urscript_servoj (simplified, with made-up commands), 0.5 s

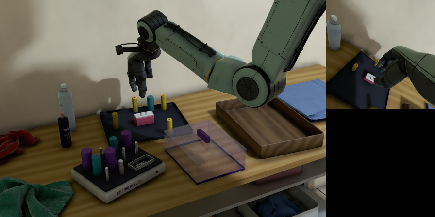R joints -13 14 95 -18 -78 29, 659 90 131, -1 0 -100, 95 -30 -1, 35, tips 20 29 149, 31 83 150, 8 83 150, -13 48 80. Torso joints 646. Base. Camera -453 753 691, 75 -50 -44, -57 -82 -3
servoj([-0.2309, 0.2495, 1.6666, -0.3137, -1.3611, 0.5106])
rq_move(177)
set_thumb([0.020, 0.029, 0.149])
set_index([0.031, 0.083, 0.150])
set_middle([0.008, 0.083, 0.150])
set_ring([-0.013, 0.048, 0.080])
set_torso([0.646])
set_base([0.000, 0.000, 0.0000])

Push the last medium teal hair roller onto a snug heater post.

servoj([-0.0650, 0.3598, 1.3976, -0.2393, -1.1584, 0.3967])
set_base([0.000, 0.000, -0.0001])
